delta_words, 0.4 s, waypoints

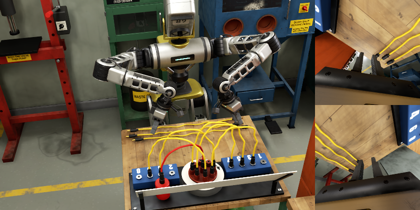R -77 1060 1295, -37 92 -12, -21 -21 -96, 24. L 305 1070 1345, 39 92 -3, -41 21 89, 24. Base. Camera 1168, -3 58 81, 100 6 0

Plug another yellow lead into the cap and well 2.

R left 40 down 31 away 44 tipaway 11 ccw 13 tipleft 20 L right 15 down 23 away 44 tipaway 15 cw 13 tipright 17 B500500500
